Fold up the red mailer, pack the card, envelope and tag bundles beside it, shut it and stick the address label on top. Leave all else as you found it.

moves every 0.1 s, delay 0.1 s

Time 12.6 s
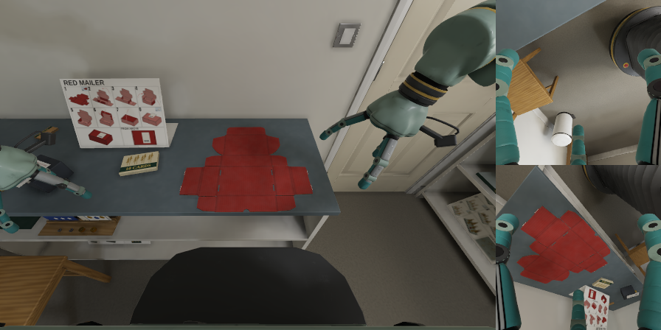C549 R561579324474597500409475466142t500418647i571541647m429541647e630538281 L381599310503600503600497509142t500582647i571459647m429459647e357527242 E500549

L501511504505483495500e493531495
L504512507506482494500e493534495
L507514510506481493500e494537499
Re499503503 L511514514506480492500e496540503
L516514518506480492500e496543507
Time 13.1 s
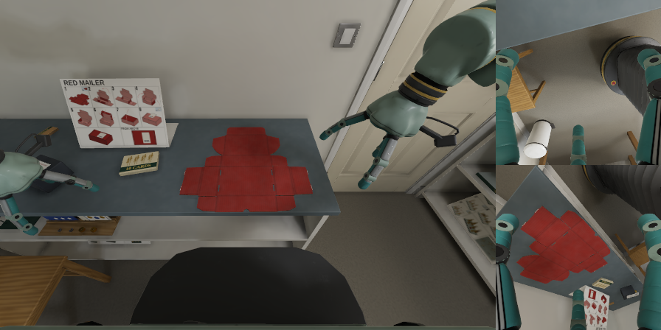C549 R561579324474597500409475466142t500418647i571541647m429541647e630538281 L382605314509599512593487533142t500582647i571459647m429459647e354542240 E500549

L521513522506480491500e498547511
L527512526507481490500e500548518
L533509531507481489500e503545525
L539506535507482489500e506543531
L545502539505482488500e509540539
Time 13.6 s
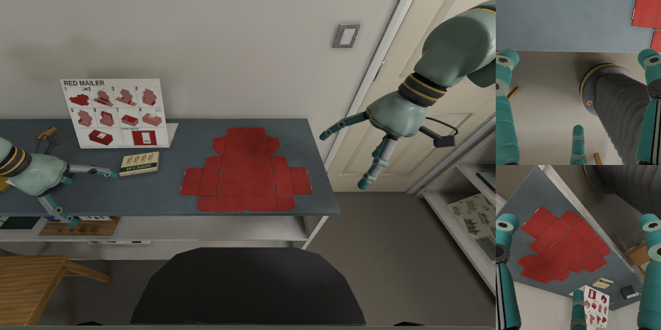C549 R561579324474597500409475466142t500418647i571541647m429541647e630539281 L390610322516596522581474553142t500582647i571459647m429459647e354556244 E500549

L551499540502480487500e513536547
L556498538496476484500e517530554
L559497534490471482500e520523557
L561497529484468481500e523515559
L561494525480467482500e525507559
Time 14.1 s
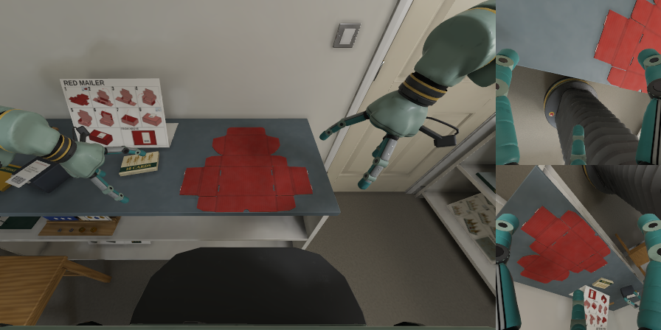C549 R561579324474597500409476466142t500418647i571541647m429541647e629539281 L411610339528592528552462577142t500582647i571459647m429459647e360570265 E500549

L561491521477467484500e528499560
L559487518476467488500e530492559
L557484516476467492500e532484558
L553481514477467496500e534479555
L549479512478468500500e535474551
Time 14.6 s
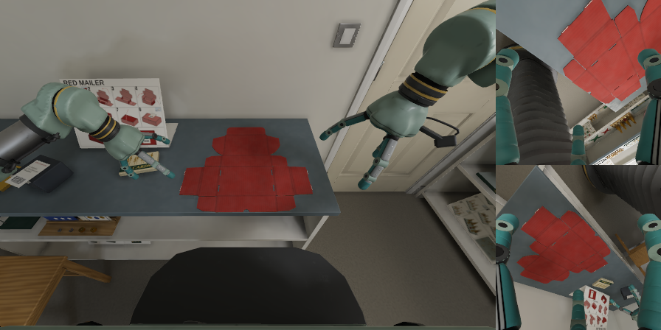C549 R561579324474597500409476466142t500418647i571541647m429541647e629539281 L435607346535593513506484598142t500582647i571459647m429459647e371567287 E500549

L545476510480468503500e537469548
L541475508482469506500e536462543
L536474507485469508500e536461539
L531474506487470509500e536459533
L526473505489470510500e535459528
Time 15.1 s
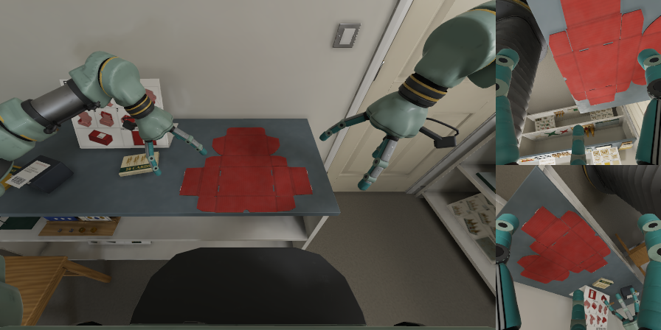C549 R561579324474597500409475466142t500418647i571541647m429541647e629539281 L450599350528596503469506595142t500582647i571459647m429459647e382556301 E500549

L522474504491471511500e532459522
L518474503493472511500e532461519
L515475502496474511500e530462515
L511477502497476511500e527466511
L509479502499479510500e524469508
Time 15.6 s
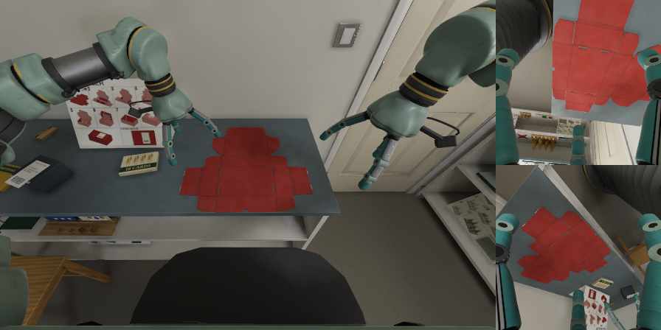C549 R561579324474597500409475466142t500418647i571541647m429541647e629539281 L459589351512599499431509572142t500582647i571459647m429459647e396538310 E500549

L507481501499482508500e521473506
L505484501500484507500e519477505
L503487500500487505500e514482503
L502490500501490504500
L501493499500494503500
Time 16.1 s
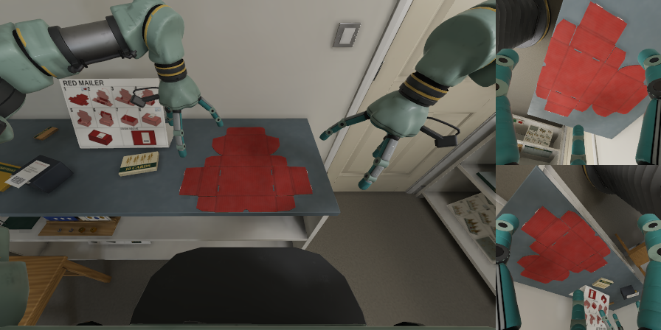C549 R561579324474597500409475466142t500418647i571541647m429541647e629539281 L461583352502600500416502554142t500582647i571459647m429459647e402529312 E500549

hold
L499498499500499501500
hold
hold
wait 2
L499499498
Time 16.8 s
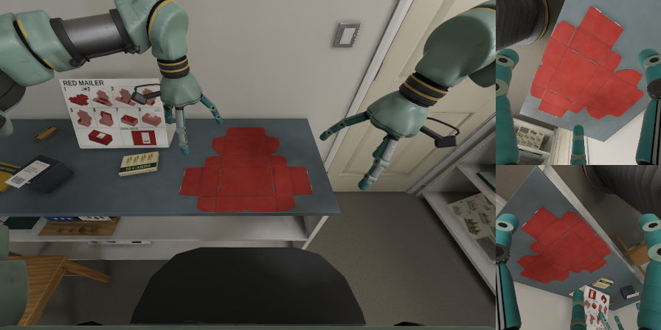C549 R561579324474597500409475466142t500418647i571541647m429541647e629539281 L461582353500600500414500551142t500582647i571459647m429459647e404528312 E500549

L499498497
hold
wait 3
R499500499 L499500499
R499505499e498507502 L499505499e501507501
R499512499e498514502 L499512499e501514501
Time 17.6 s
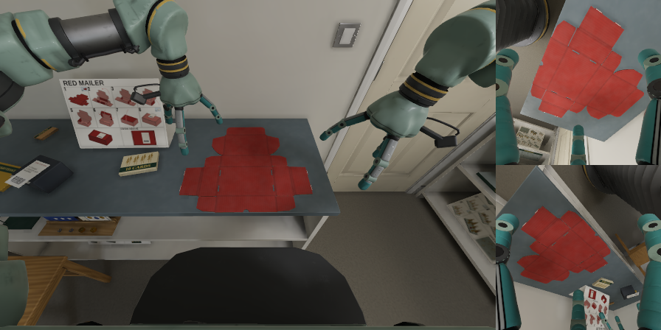C549 R561579324474597500409475466142t500418647i571541647m429541647e629539281 L461582352500600500414500551142t500582647i571459647m429459647e403528312 E500549

R499520498e499523502 L499521498e501523501
R499528499e499528502 L499528498e501529501
R499532499e499532502 L499533499e501533502
R499532499e499531502 L499532499e501533502
R499528498e499529502 L499528499e501530501
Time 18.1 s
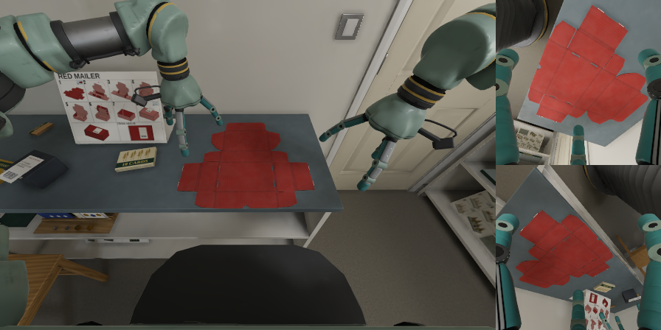C549 R561580324474597500409475466142t500418647i571541647m429541647e629538281 L461583352500600500414500551142t500582647i571459647m429459647e403527312 E500549

R499526499e499528502 L499526498e501528501
R499524498e499527502 L499524498e502527501
R499525499e499527502 L499525498e502528501
R499525499e499528502 L499526499e502528501
R499526499e499528502 L499526499e502528501
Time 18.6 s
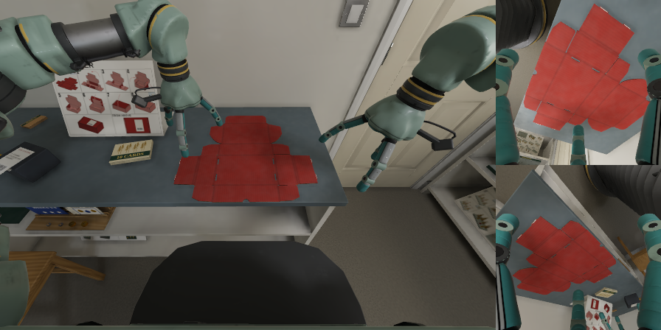C549 R561581324474597500409475466142t500418647i571541647m429541647e629540281 L461583352500600500414500551142t500582647i571459647m429459647e403529312 E500549

R499526499e499528502 L500526499e502528501
R499526499e499528502 L500526499e502528501
R499526499e499528502 L500527499e502529501
R499526499e499528502 L499527499e502529501
R499525499e499528502 L499525499e502529501
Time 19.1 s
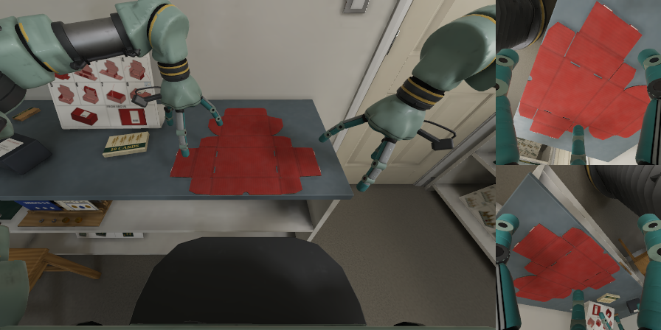C549 R561580324474597500409475466142t500418647i571541647m429541647e629540281 L461583352500600500414500551142t500582647i571459647m429459647e403528312 E500549

R499521499e498525502 L499521499e502526500
R499514499e498517502 L499513499
Re498509502
hold
hold
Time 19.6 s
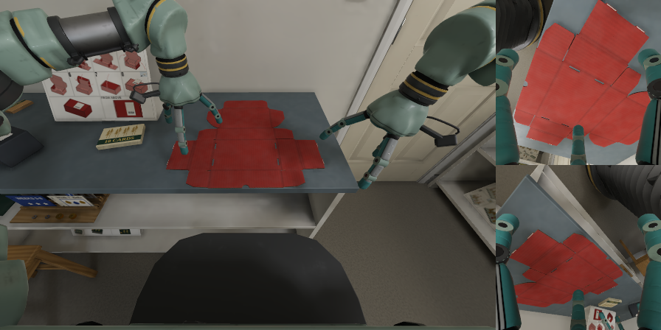C549 R561578324474597500409475466142t500418647i571541647m429541647e629539281 L461581352500600500414500551142t500582647i571459647m429459647e403527312 E500549

hold
R493500520500504499500t500508500i493496500m507496500 Lt500492500i493504500m507504500
R485501541499507499500t500512500i490494500m510494500 Lt500488500i489506500m511506500
R478502560498509499500t500511500i490494500m510494500 Lt500489500i490506500m510506500
R475504567497510499500t500508499i491495499m509495499 Lt500492500i491505500m509505500
R475508568498510498500t500506500i491495500m509495500 L499500499t500494500i490506500m510506500
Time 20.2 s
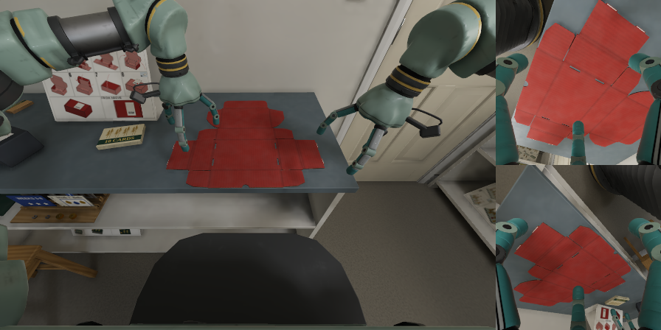C549 R557579336474597500407475473123t500430647i560535647m440535647e621537292 L461581352500600500414500551123t500570647i560465647m440465647e403527312 E500549

R476513566498511498500t500505500i490495500m510495500 L499500502500500499500t500495500i491505500m509505500
R476516566499510498500t500506500i490494500m510494500 L497500519498500495500t500494500i497502500m503502500
R476519565499511499500t500507500i490494500m510494500 L493503540495499491500t500493500i498501500m502501500
R476524565499510499500t500508500i490494500m510494500 L491513556494499489500t500498500i492505500m508505500
R477528564499510499500t500508500i491494500m509495500 L490525561493499488500t500501500i499501500m501501500
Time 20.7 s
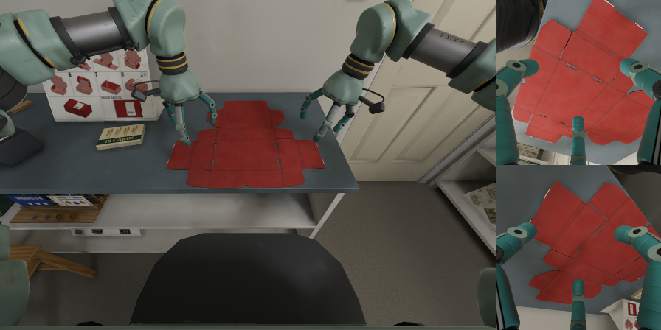C549 R548584362476597500404476487093t500440647i545526647m455526647e602538309 L460581359505600497414506551103t500560647i551470647m449470647e407529314 E500549

R479532560499509499500t500508500i496498500m504498500 L491536556494500489500t500499500i497502500m503502500
R481534555499509499500t500509500i496498500m504498500 L492544547495500490500t500497500i503498500m497498500
R484536543499507499500t500509500 L493548534497500493500
R488538531500505499500t500502500i495497499m505497499 L496548522
R493540517t500509499i485491497m515491497 L498544511500499498500
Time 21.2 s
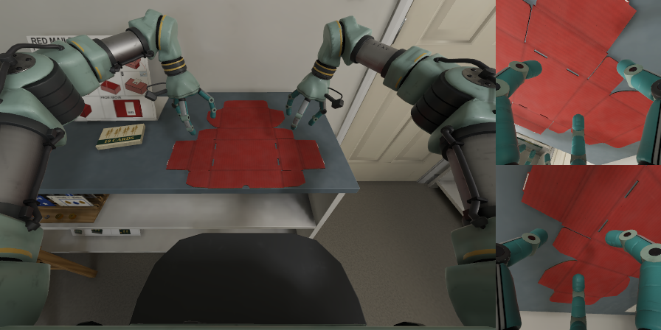C549 R541596383477597499403477498075t500453647i538522647m462522647e583543318 L458594377518598489415521549099t500558647i549472647m451472647e417539320 E500549

R497539507t500503500i497498500m503498500 L500539503
R500532501501501500500i504502501m496502501 L500531499
R500524498 L500523497
R501518497 L500517497
R500514496 L500514496
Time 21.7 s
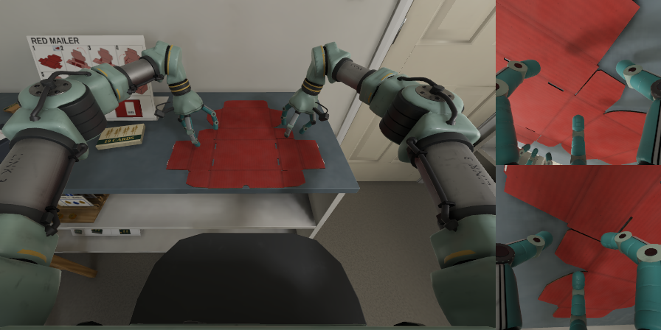C549 R539610388478597500403478500067t500457647i535520647m465520647e577551321 L458609381520597489415523548100t500558647i550471647m450471647e419549321 E500549

R500509496 L500510497
R500505497
hold
Lt500501500
hold
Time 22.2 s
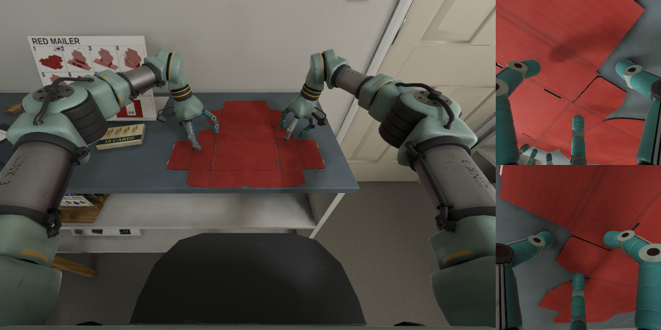C549 R540613388478598501402478500068t500458646i537521647m463521647e577553321 L457613381519598490415522549099t500557647i550471647m450471647e418551322 E500549

Rt500498501
Lt500501500
R499502495t500497501 L500502495
R499502492 L500501492
R499501488 L500500488
R500501484t500496501 L500500483t500501500
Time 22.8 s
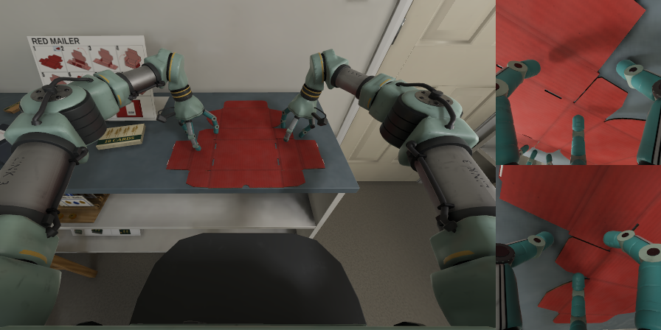C549 R540613387479598501402479500068t500458646i537521647m463521647e579553320 L458613380519598490415521549100t500558646i550471647m450471647e417550321 E500549

R500502475 L500501475
R500502467 L500501468499500499500
R501502460 L500501462
R500502457499501501500 L501501459
R501502457 L501501458t500499501
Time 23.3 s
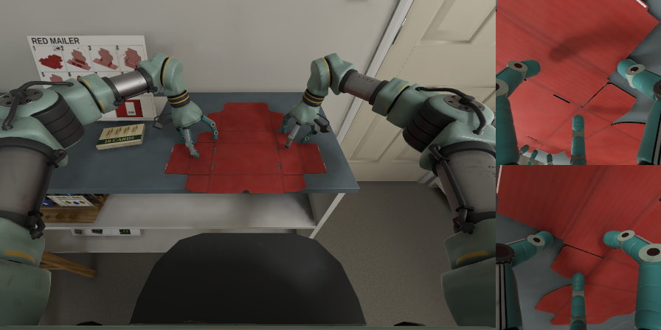C549 R540613377479598501402479500069t500457647i537521647m463521647e588553317 L457613370519598490415521549101t500559646i550471647m450471647e409550318 E500549

R500502457 L501501458
R501502457 L500501458499500499500t500498501
R500502457 L500501458
R501502457499501501500t500497501 L500501458498501499500t500497500
R500500459 L501500460
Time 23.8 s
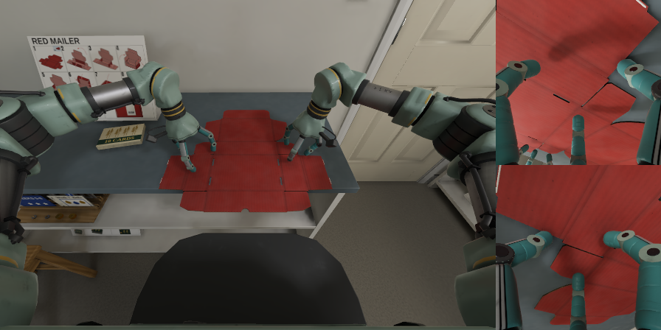C549 R539613360479598501402479500069t500457647i537521647m463521647e602555310 L457612354519598490416521550100t500559647i550471647m450471647e395551311 E500549

R501492470 L502492473
R503481481t500497500 L507484487499500500500
R509471481 L521482499502500503500
R515465472t500501500 L538485503504500507500t500501500
R520466460500501502500t500503500 L553492502506500510500
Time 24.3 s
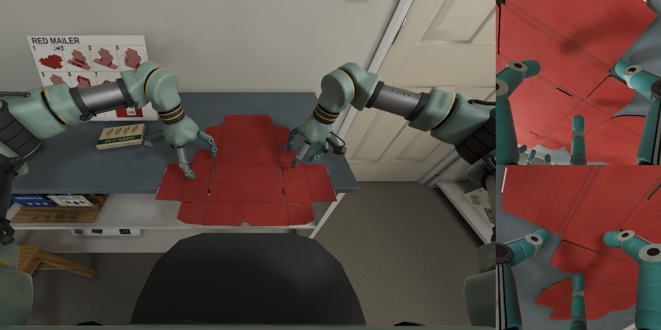C549 R541606350478598501402478501071t500454647i537521647m463521647e609552305 L462609348517598491416519550099t500557647i550471647m450471647e396549311 E500549

R522470454500502505500 L562496501507500512500
R522477453501504509500 L563500501507500512500
R520484454501505513500 L558504501506500511500
R518491456502507517500 L541511501505500508500
R516495458503508520500 L524518500
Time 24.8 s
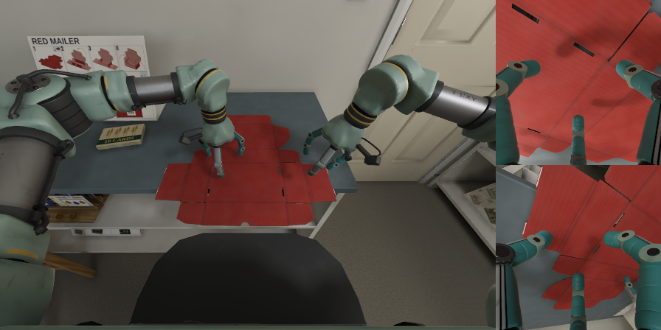C549 R549598333467594504406466506070t500457647i537521647m463521647e624552290 L484609349501600499414502551100t500558647i550471647m450471647e418545321 E500549

R515497459503509521500 L509520499
R514498460503509522500 L502519499
R514498460503509522500 L499516499
R515499460503509522500 L499514499
R515499460503508523500 L499513499
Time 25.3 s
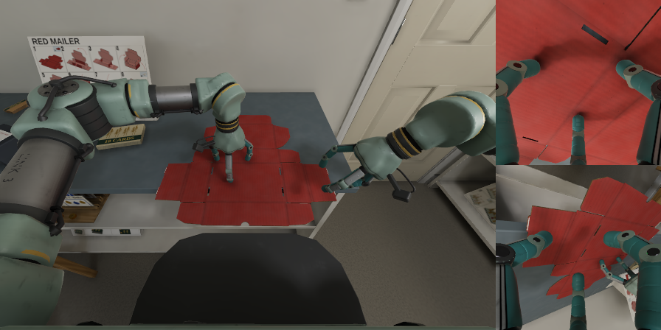C549 R553597320445582513419443513070t500457647i537521647m463521647e636558269 L486615350500600500414500551100t500558647i551471646m450471647e421549323 E500549

R515499460503508523500
R515499461503508523500
R514499464503509521500 Li499499501m499499500
R510499474503507515500
Li498499501
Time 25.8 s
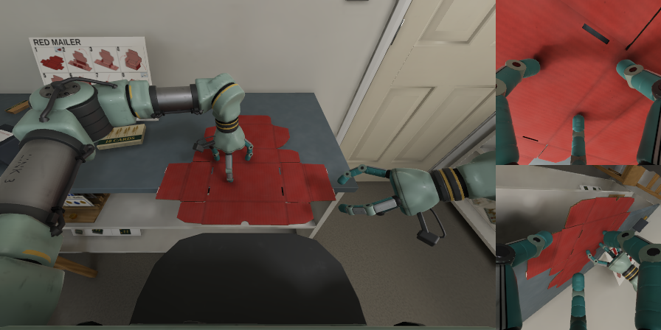C549 R559597305424560524443420518070t500457647i537521647m463521647e644551234 L486615351501600500414501551100t500558647i551472646m450472646e421549324 E500549

Li498498501
hold
hold
Li497498502m498499501
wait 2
Lm498498501
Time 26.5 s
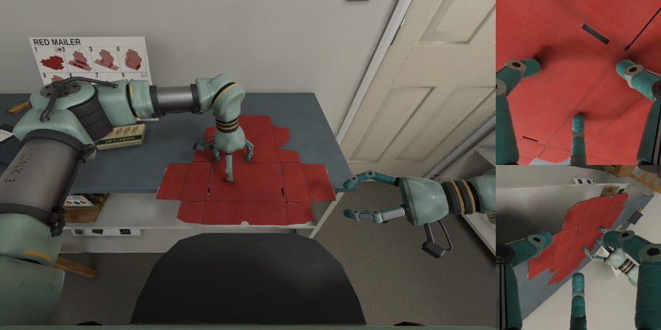C549 R559597304423558526445418518070t500457647i537521647m463521647e644550231 L486615351501600500414501551100t500558647i551472646m450471646e422549324 E500549

R499499501
hold
Li496497502m498498501
hold
Lm497498501
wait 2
R495505496502501508500 Lm497498501
R492512492505501515500 Li496497501
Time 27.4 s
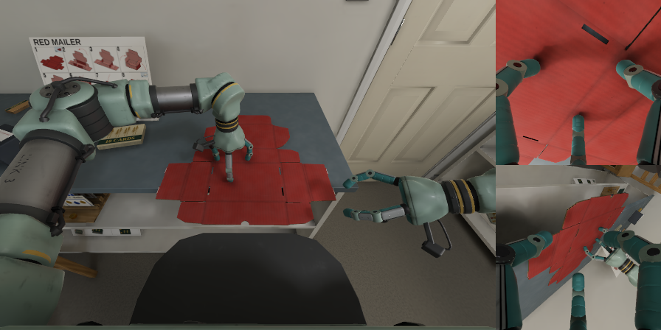C549 R559597304422557526446418518070t500457647i537521647m463521647e644550232 L486615351501600499414501551100t500558647i551471647m450471647e422549324 E500549

R490518488507502522500
R491521488508502524500
R491521489508503524500
R491521489508503523500
R489520489508503523500 Li495497501
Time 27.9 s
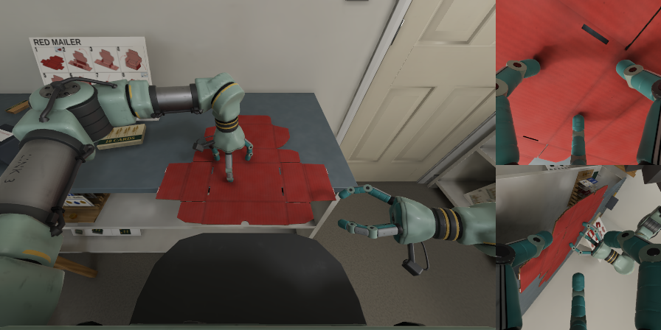C549 R555604299409528532474404510070t500457647i537521647m463521647e644553231 L486615351501600499414501551100t500558647i551471647m450471647e421549324 E500549

R488520490508502523500 Lm496497501
R479520495507503520500
R468519502506503515500e494528552 Lm496497500
R455516508504502509500 Lt500501500i495497501
R447512512
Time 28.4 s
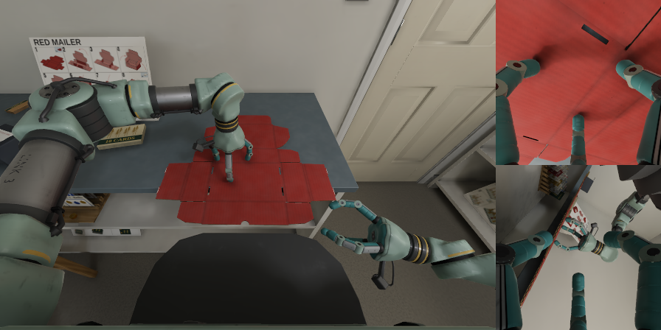C549 R546611298407501536499400502070t500457647i537521647m463521647e643563246 L486615351501600500414501551100t500558647i551471647m450471647e421550324 E500549

R445507512
R448503510
R451499509
R454498509e483527532
R464497507e486521525
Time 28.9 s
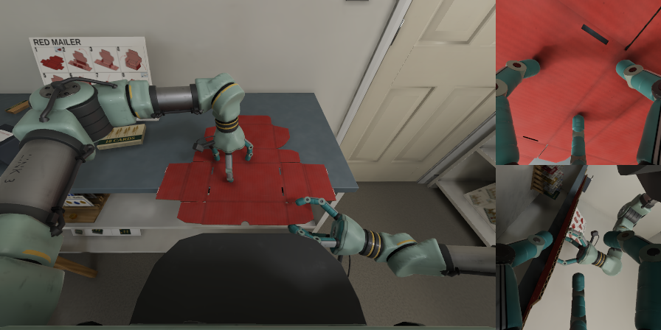C549 R528613302407500536500400501070t500457647i537521647m463521647e638572260 L486615351501600499414501551100t500558647i551471646m450471647e422549324 E500549

R478498504
Li494497501
hold
Lm495497500
Lt500502500
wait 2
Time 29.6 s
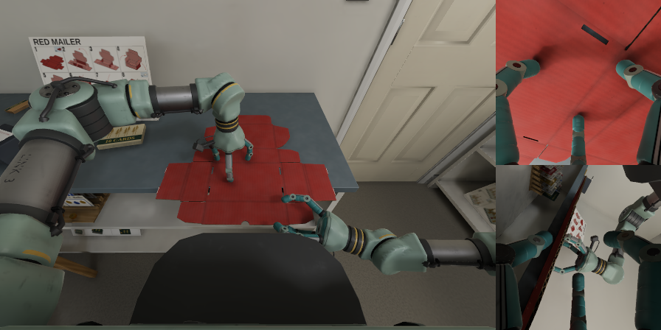C549 R521612303407500536500400501070t500457647i537521647m463521647e635577266 L487615351501600499414501551100t500558647i551471646m450471646e422549324 E500549

hold
R500500501
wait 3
R500490500497499501500 Lm495496500
R500482501493498502500
R501474503491498503500
R501473506489497504500
